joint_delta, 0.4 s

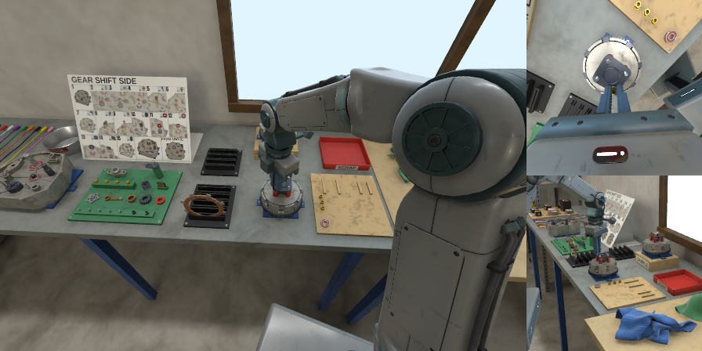R joints -19 21 25 104 -10 57 81, 427 299 117, 0 0 -100, -55 -84 0, 9. Torso joints 425. Base. Head 21 46. Camera -1 178 617, 65 24 -72, 35 -94 0

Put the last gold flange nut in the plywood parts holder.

R596520623499442511002491 B500500500 E499500
